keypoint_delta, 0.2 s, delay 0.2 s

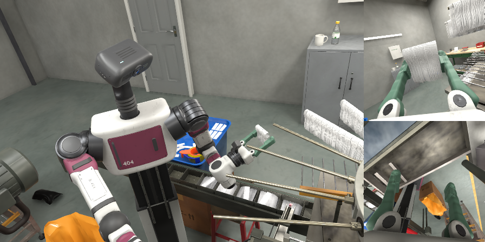R -205 768 291, 0 100 0, -97 0 -25, 100. L 216 611 826, 86 -36 35, 39 4 -92, 58. Camera 889, -8 52 85, 99 15 0

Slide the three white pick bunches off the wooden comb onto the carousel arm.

R501500499499501501499501501 L486433438487493554463499530
